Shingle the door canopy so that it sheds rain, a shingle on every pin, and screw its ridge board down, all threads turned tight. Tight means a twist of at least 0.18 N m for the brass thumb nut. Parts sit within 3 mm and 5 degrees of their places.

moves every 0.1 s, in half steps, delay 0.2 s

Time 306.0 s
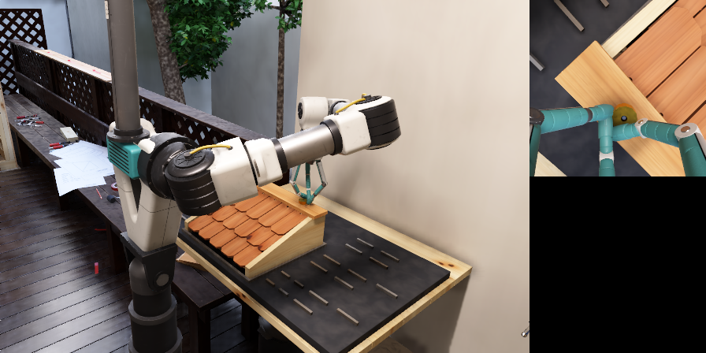C523 R538646558500600500415500552014t500489697i484504688m494489693e557557473

R487496502500444500500t500488502i532514510m482516505
R488500501498410501500t500488502i535514511m483516506
R489506495497384499500t500492501i536513510m494515503
R496508493497372499500t500498500i535510509
R497510492497368499500i536509509
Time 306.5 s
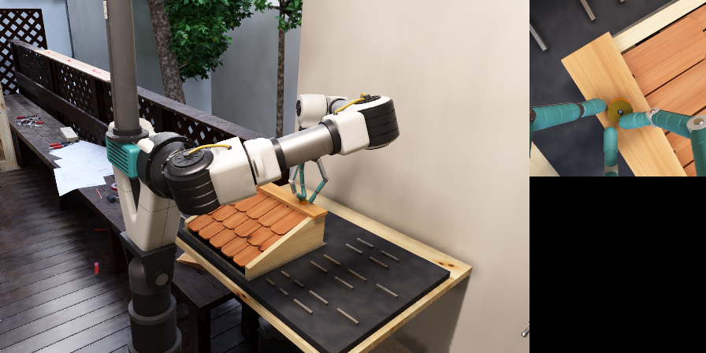C523 R537644559500600501404500526024t500477700i501509693m478504699e557557473

R499512491497368499500t500501500i536508509
R500514490497368499500i536507508e507522496
R503516491499368498500i535506508e507522493
R501510494500368500500i503500501e506516494
R499500498502382499500i486495499
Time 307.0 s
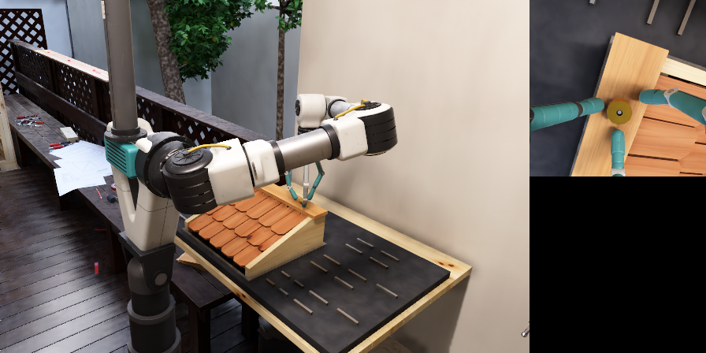C523 R536646558500600500416499446047t500476699i539517702m479512700e558561473

R497502499500416500500i481493497
Ri482493497
R496500501500480500500i488495497
Ri495499499
Ri500501500
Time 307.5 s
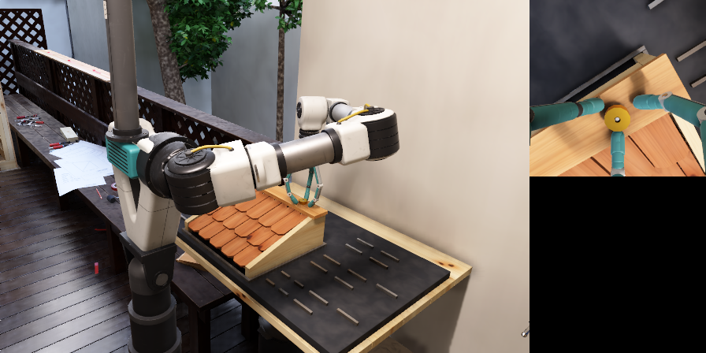C523 R537646558500600500462499408035t500476699i521511700m479512700e559563473

hold
Rt500504500i497498501m504497500
R496498501500502500500t500510500i496498500m505497500
R496498501500506500500t500505500i496497500
R496498501500512500500t500505500i495497500m505497500
R497498499500528500500t500507497i490494496m510494496
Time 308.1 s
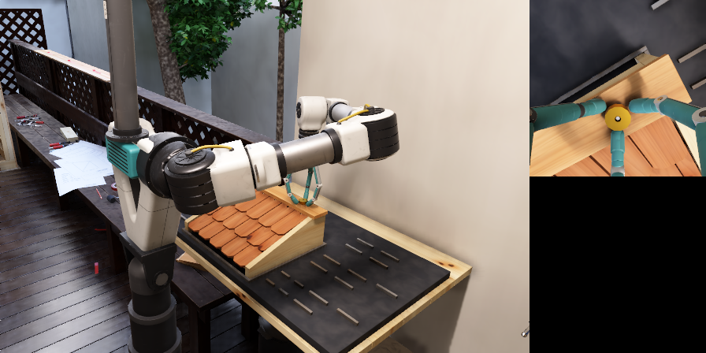C523 R537646558500600500463500407026t500481699i517510700m482510700e559563473

R497498499500560500500t500518493i477487490m522487490
R497498499500578500500t500527489i466481483m533480483
R497496499500566500500t500527489i465483483m532479483
R497496499i463487484m530476484
R496496498499518498500t500525490i462493484m527472484
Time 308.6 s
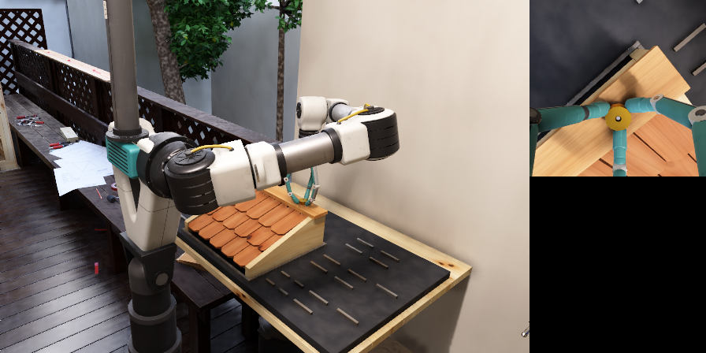C523 R537646558499600500443500418020t500485698i517505699m487512699e559563473

Ri460495484m525470484
Ri460497484m524468484
Ri459498484m524467484
hold
R496494498500510500500i458500484m523466484
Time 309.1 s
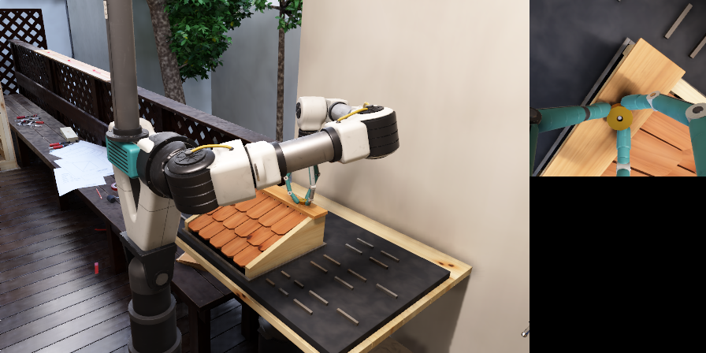C523 R537646558500600500429500429020t500486698i517501698m489514698e559563473

R496496498500532500500
R496496498500544500500t501525490i458501483m523465483
R496496498500540500500
Rt501524491i458503484m523463483
hold
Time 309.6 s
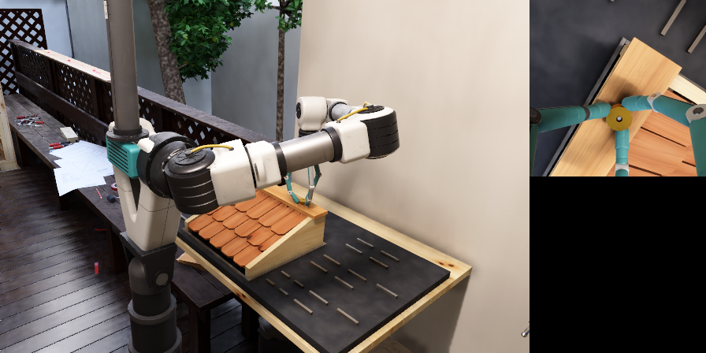C523 R537646558500600500422500437020t500485698i516502698m488513699e559562473

Rt501524490i457504484m522461482
hold
hold
R496496501500524500500
R494496502500544500500t501525491i459504485m523461482e497488499
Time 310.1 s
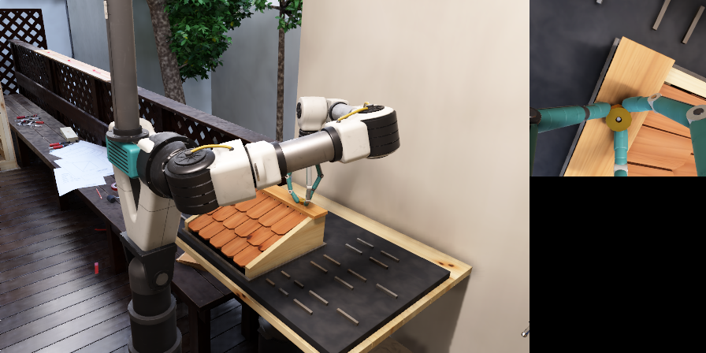C523 R537646558500600500416500445020t500485698i515503698m486512699e559562472

R494496502500546500500
hold
hold
hold
Rt501525490i458504484
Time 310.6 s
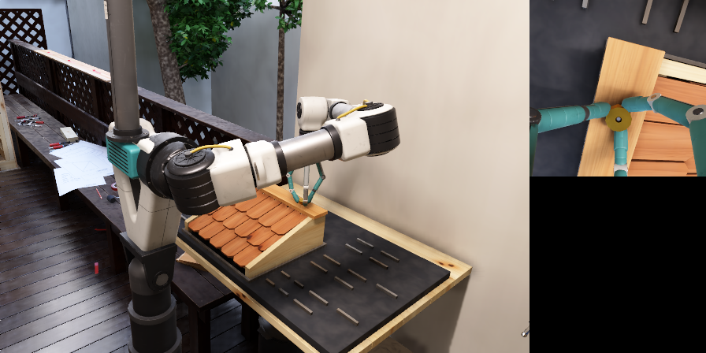C523 R537646558500600500407500462020t500485698i516503698m486512699e558560473

hold
Rt501519493i469498488m522473487
Rt500506498i490500497m507490497
R494494502t500499500i500501500m499500500
Rt500499500i501502500m498500500
Rt500499500m497500500
Rt500498500i500503500m497500500
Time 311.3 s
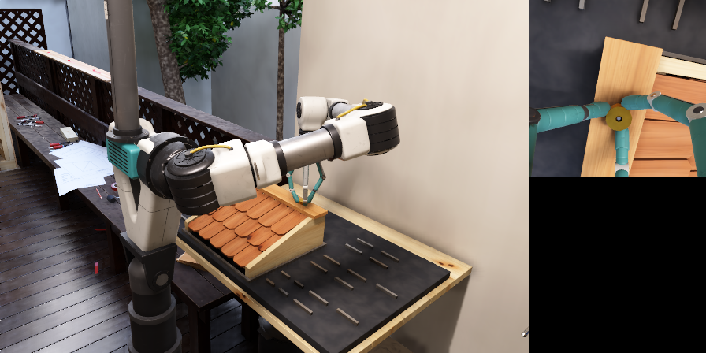C523 R537646558499600500407499464022t500484698i518501699m487514699e558560473

Rt500494500i504506500m495502500
R497498499t500487500i509512500m490503500
Rt500483501i513514500m486505500
Rt500482501i514512500m484506500
Rt500484500i513509500m484507500
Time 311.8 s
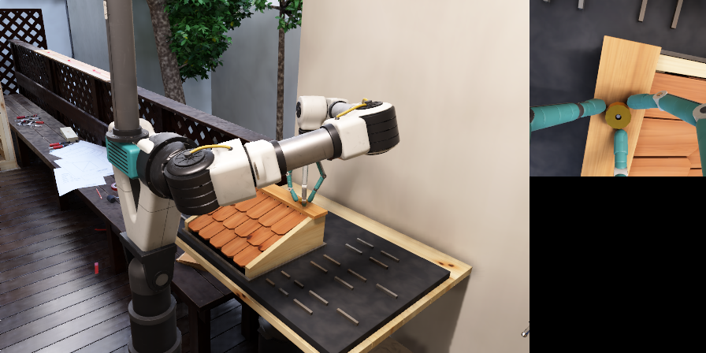C523 R536646558499600500407499464037t500476699i523509699m480515699e558560473

Rt500490500
hold
hold
hold
hold
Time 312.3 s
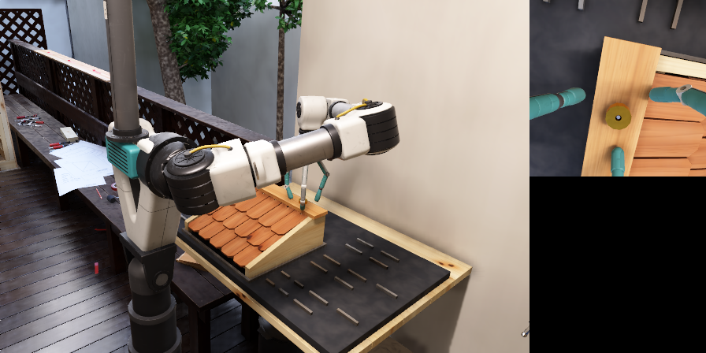C523 R537646558499600500407499464080t500453699i540523699m459523699e558560473

R496492501
R496474501
R496448501
R498414501
R498386501
R496364498
R492354496
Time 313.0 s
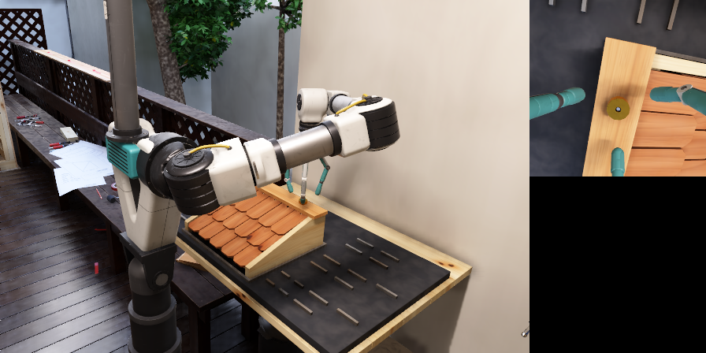C523 R537638558500600500407500465080t500453699i540523699m459523699e558558472

R479358483
R464372471
R449408457
R442446450
R453476459
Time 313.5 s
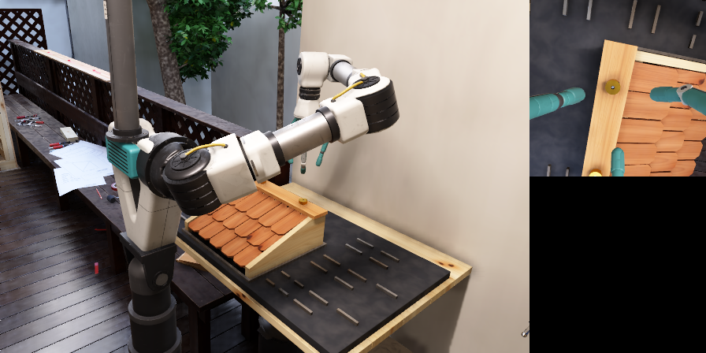C523 R534613556500600500406500465080t500453699i540523699m459523699e555547470

R470492474
hold
hold
hold
hold
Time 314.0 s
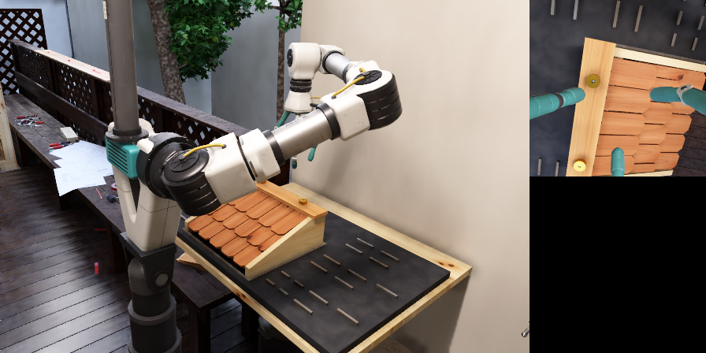C523 R527608550500600500407500464080t500453699i540523699m459523699e554543465

hold
hold
hold
hold
hold
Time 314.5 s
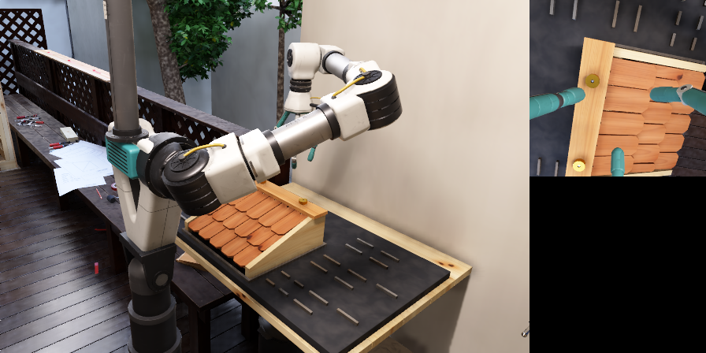C523 R527608550499600500407499464080t500453699i540523699m459523699e554543465

hold
hold
hold
hold
hold
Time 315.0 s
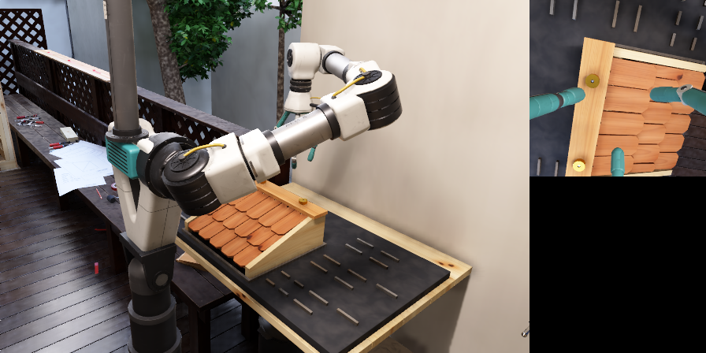C523 R527609550499600500407499464080t500453699i540523699m459523699e554543465

done
